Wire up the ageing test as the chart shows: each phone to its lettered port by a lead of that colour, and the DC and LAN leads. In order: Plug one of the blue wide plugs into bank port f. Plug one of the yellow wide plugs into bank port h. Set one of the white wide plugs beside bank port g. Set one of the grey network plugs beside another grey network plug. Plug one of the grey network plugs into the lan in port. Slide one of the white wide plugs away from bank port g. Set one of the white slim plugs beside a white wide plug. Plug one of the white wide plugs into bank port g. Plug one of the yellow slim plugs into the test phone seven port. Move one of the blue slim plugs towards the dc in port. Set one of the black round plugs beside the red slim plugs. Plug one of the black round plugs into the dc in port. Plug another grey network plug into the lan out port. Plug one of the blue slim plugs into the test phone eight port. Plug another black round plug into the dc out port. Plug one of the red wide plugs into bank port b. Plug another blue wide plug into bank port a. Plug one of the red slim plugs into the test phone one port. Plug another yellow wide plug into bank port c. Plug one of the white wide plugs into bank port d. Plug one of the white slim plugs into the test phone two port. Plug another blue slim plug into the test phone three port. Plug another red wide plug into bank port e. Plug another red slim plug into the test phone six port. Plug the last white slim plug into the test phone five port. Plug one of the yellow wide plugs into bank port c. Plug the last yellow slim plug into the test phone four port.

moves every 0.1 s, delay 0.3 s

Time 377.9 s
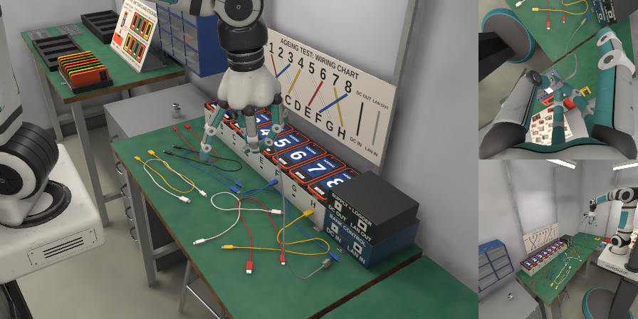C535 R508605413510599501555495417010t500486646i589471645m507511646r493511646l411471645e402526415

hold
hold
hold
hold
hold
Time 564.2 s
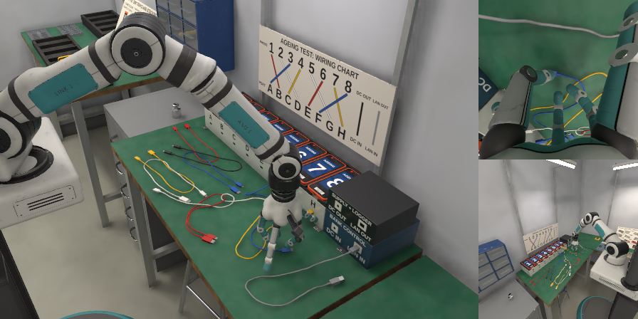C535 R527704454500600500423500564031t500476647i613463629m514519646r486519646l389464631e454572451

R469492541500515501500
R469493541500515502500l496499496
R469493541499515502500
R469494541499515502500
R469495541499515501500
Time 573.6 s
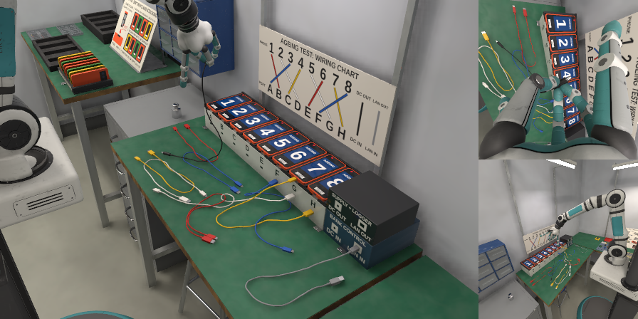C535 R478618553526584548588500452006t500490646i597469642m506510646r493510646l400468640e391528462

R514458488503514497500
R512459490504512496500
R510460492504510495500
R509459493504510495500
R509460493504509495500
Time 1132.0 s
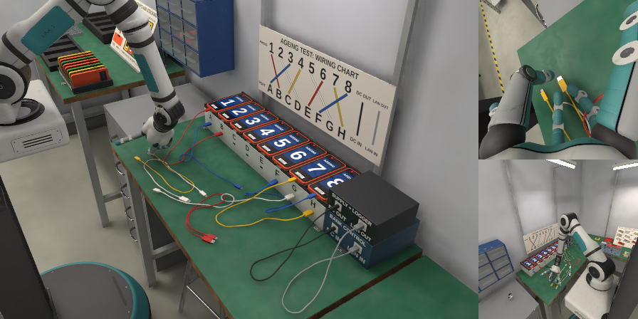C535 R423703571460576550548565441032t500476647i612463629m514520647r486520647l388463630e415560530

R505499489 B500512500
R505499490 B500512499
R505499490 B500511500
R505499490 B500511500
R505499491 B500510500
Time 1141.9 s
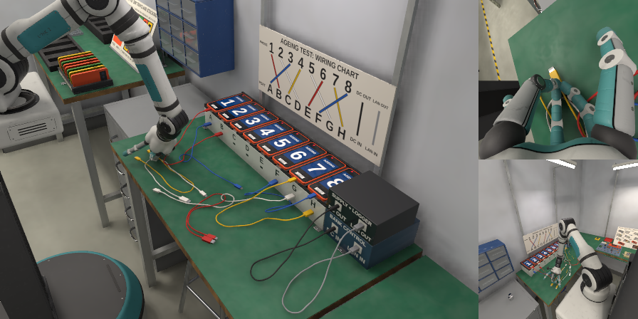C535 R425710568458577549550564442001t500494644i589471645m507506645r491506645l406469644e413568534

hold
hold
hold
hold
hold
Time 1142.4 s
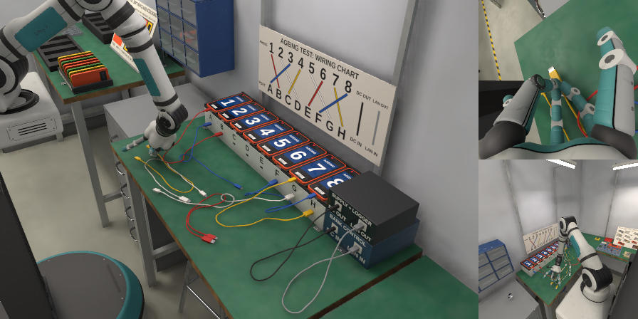C535 R425706568458577549550564442001t500494644i589471645m507506645r491506645l406469644e411564534

R499500500
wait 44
R498498497500501500500
R496497493500502500500
R493494487500504500500
R491492482500506500500
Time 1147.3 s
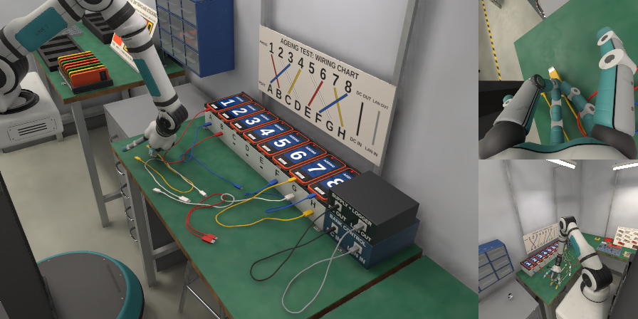C535 R425706568458577549550564442001t500494644i589471645m507506645r491506645l406469644e411564534

R494489478500510500500
R499487475500515500500
R505485473500522500500
R511483472500528500500
R518484476500530500500
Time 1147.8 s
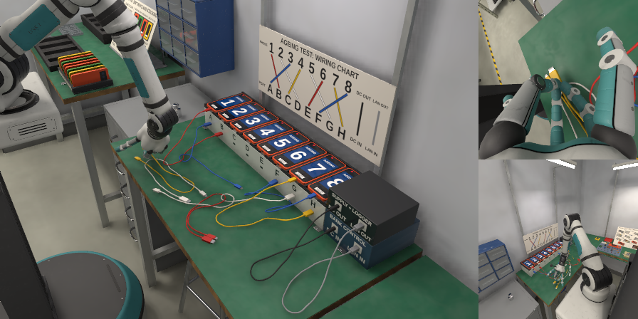C535 R422702559465577554542564436001t500494644i589471645m507506645r491506645l406469644e408560527

R524486482500530500500
R529489488501531500500
R532491493501531500500
R533493497501530499500
R533495501501528499500
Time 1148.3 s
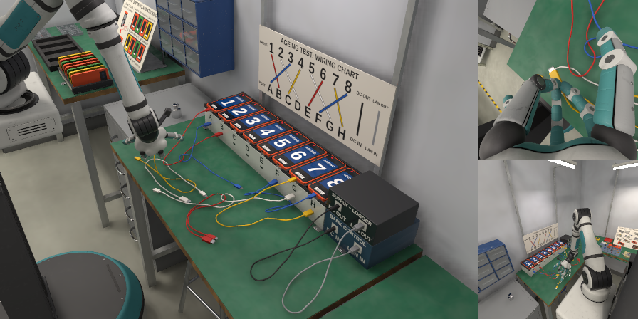C535 R433694547497576565504565424001t500494644i589471645m507506645r491506645l406469644e400552515

R533498506501526499500
R534501510500525499500
R533503512500525499500
R532504514500523499500
R531507515500520499500
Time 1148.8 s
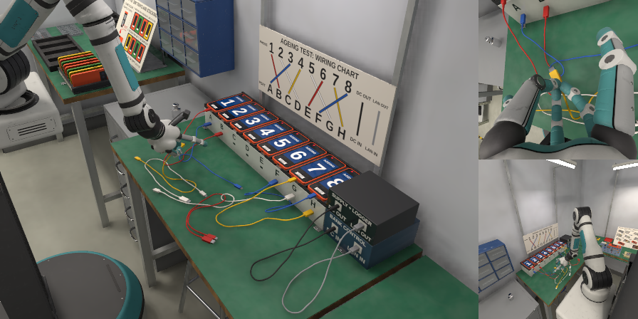C535 R452692548530575559465566434001t500494644i589471645m507506645r491506645l406469644e398550516

R530509516500518499500
R528511517500516499500
R526511517500513499500
R523510515500510499500
R519508513500507499500
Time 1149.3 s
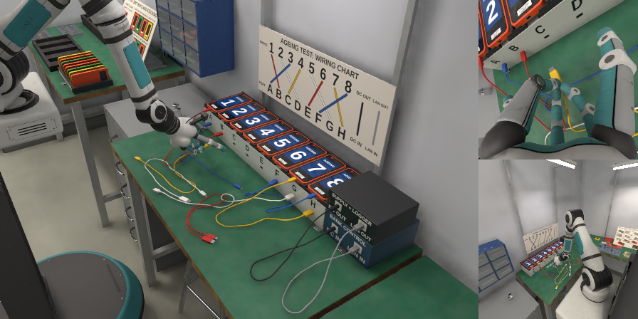C535 R470696555551575543443567452001t500494644i589471645m507506645r491506645l406469644e402553526

R513505510500504500500
R508503506500502500500
R504500503
hold
hold
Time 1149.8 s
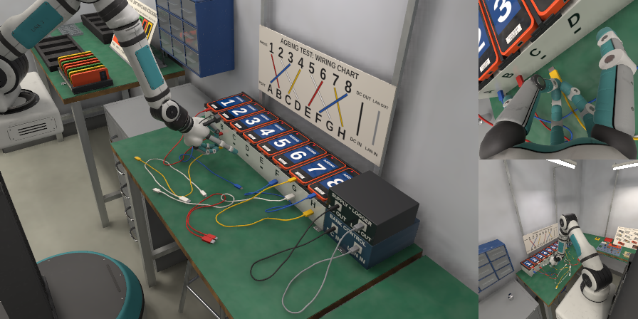C535 R481701561557574535437567461001t500494644i589471645m507506645r491506645l406469644e407559534

hold
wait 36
R501500501500500499500
R503500503501500498500
R506501507502499496500
R508501509503499495500
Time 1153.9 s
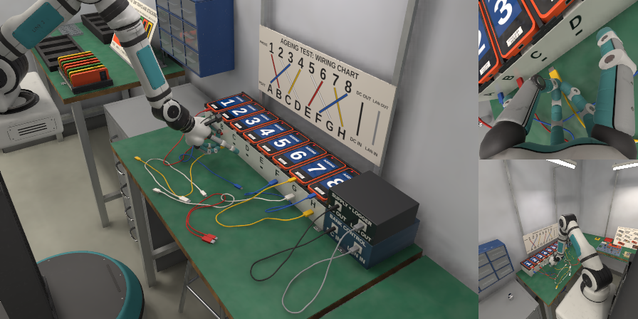C535 R482701562557574535437567461001t500494644i589471645m507506645r491506645l406469644e408560535

R507501507503499496500
R505500505502499497500
hold
hold
hold
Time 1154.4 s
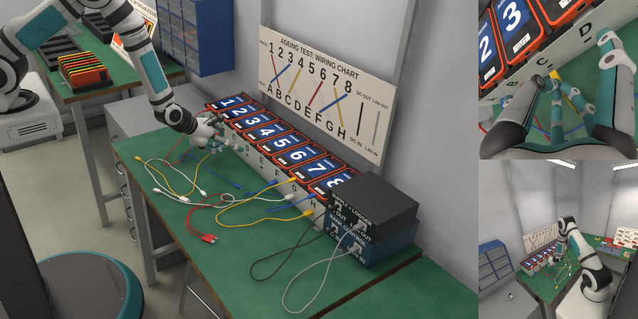C535 R485702565561569539442572463001t500494644i589471645m507506645r491506645l406469644e410563536

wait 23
R500500501
R501501501
R501502501
R501502501
R500501501
R500501501
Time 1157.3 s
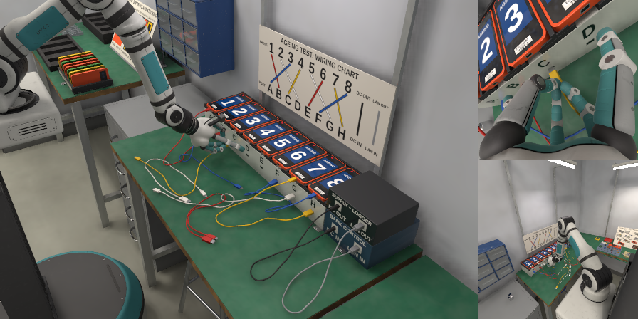C535 R486702566562568539442573463001t500494644i589471645m507506645r491506645l406469644e411564537

R500501501
R500501501
R500501500
R500500500
hold
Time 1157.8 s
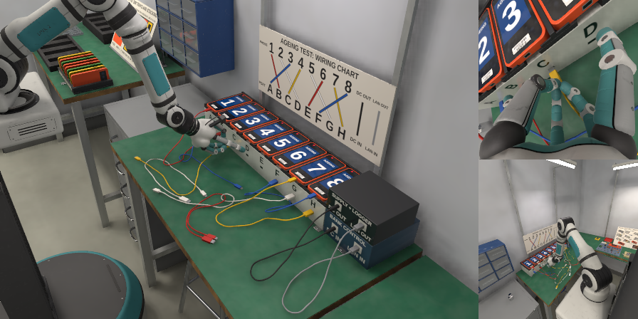C535 R487704567562568539442573463001t500494644i589471645m507506645r491506645l406469644e411566537

hold
hold
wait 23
R500498501503501496500
R500497502505501493500
R501497501503501494500t500501500i502499499m496499499r504500499l493498496
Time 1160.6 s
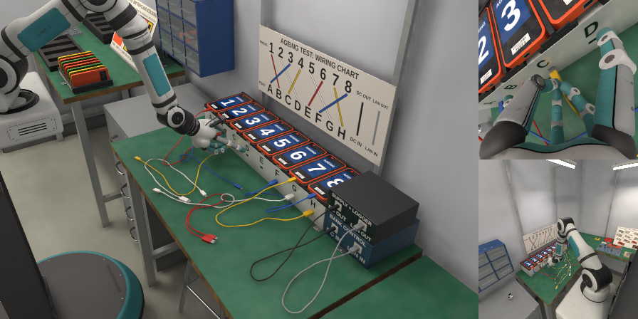C535 R487704567562568539442573463001t500494644i589471645m507506645r492506645l406469644e412566537

Rt500501500i505498498l492497494
R501499501501500499500t500501500i506498497l492497494
R501499501501500499500i505498497r504498498l493498495
R502500502502500496500i504499498
R502500502504500493500i503499498m496497497l494498496
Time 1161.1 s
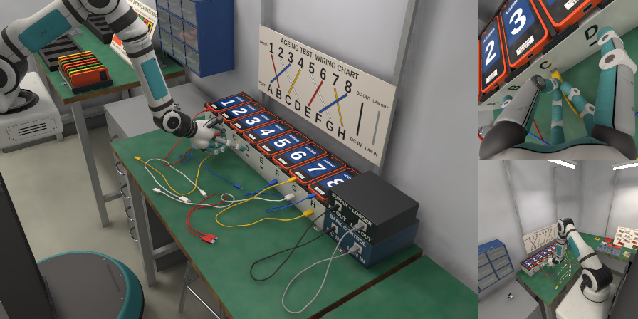C535 R487703568567562541447578467002t500494644i591470644m507507646r492507646l403469642e413568537

R504500502506500490500
R505500502508500488500
R506500503508500487500m496496498
R508500504508500486500
R508500505508500487500
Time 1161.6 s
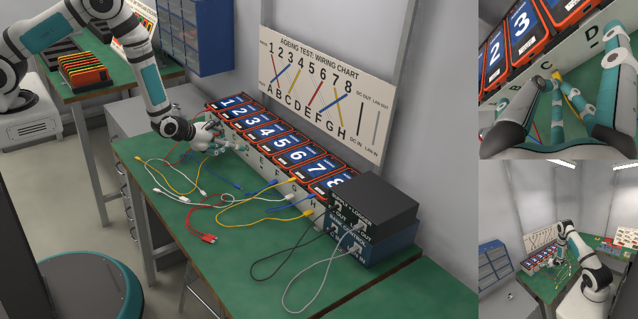C535 R487703568572554544454584471002t500495644i597468641m507508646r492507646l397467638e415572537

R508500505507500489500
R508499505504500493500t500501499i499500501m495496497r505498498
R509498505502499496500t500502498i497501502m495496497r506497498l502501501
Rt500503498i495502503m495496497l503501502
Ri495502503l505502503
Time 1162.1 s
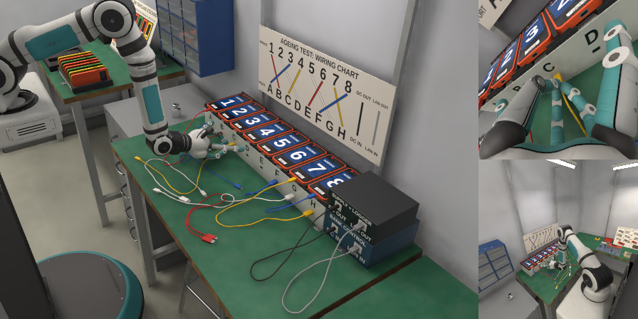C535 R488704568581533549472594483001t500495644i598468640m507507646r492506645l396466637e421583536

Ri496502502l506502504
Ri496501502l507502504
Rl506502504
Rl505501502
Rl503501502
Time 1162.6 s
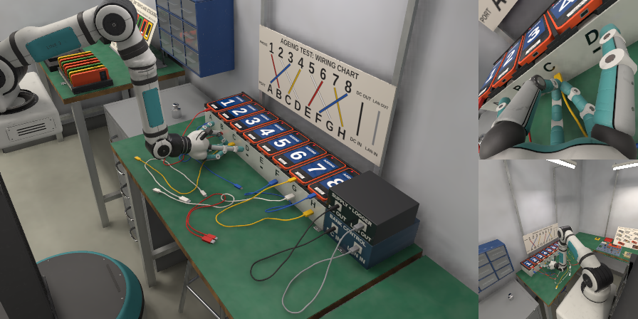C535 R488704568581531550474595484000t500495644i593470644m507506645r492506645l401468640e421585535

Rl502501501
Rl503501501
Ri499500500l501501500
Rl502501501
hold
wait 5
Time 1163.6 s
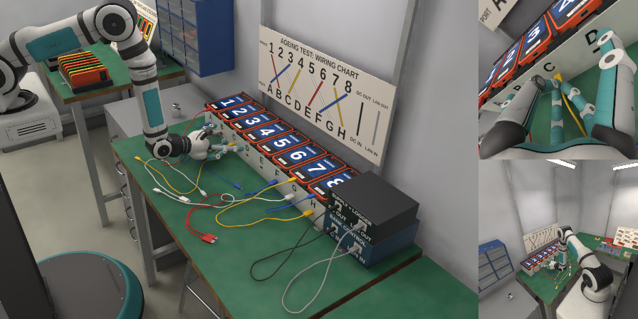C535 R488704568581531550474595484000t500495644i589471645m507506645r492506645l411471645e421585535

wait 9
R507497505500500499500
R505497503499500500500t500501500m496498499r504499499
R503497501498500501500t500502499m495497498r505498498
R500497500498500503500i501500500l500500499
R499497500498500503500t500500499i507498497m496498498r504499498l494498496
R498497499498500503500t500496501i513496492m498501499r502502500l485495491
R498497499499500503500t500492502i518495488m501505500r500505501l483494489
R498497499499500503500t500494503i515495489m501504501l486495491
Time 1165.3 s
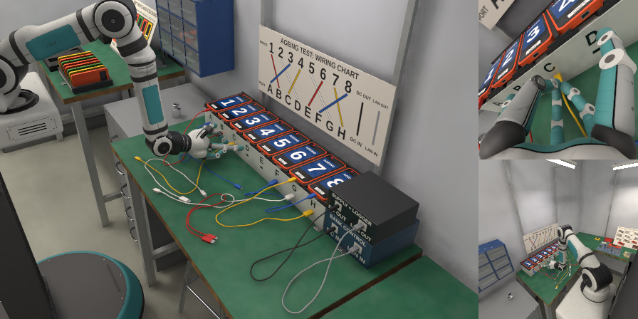C535 R488704568580534549471594482001t500495644i589471645m507506646r492506646l411471645e420582535

R498498499498500503500t500493501m503506501r497507501l491497493
R498497499498500503500t500497501i506498495m501503501r499504501l493498494
R496495498496500506500t500495500m503505500r497505500
R494492496494499509500t500498500i503499498m501502500r499501500
R492487495490497512500t500496500m503504500r497503500
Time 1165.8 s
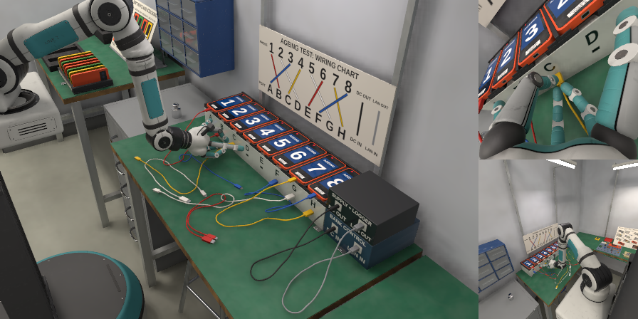C535 R487703568578540548466591479011t500487646i609465632m508510646r492511646l390464632e418578536

R490484494485494514500t500498500m501502500r499501500
R489483494480488511500t500496500m503504500r497504500
R489486494477482507500t500497500r498503500
R490489494477477503500
R490490494478474501500
